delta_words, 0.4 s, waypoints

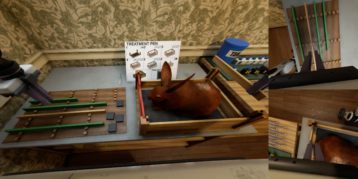R 527 306 250, 18 98 4, -98 18 -11, 9. L -429 374 245, 1 100 0, -7 0 100, 15. Base. Head -3 50. Camera 1341, 0 76 64, 100 0 0

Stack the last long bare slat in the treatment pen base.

R right 42 down 38 near 25 cw 3 tipright 1 close 9 L left 81 down 82 near 14 ccw 1 tipleft 1 B500500500 E500499
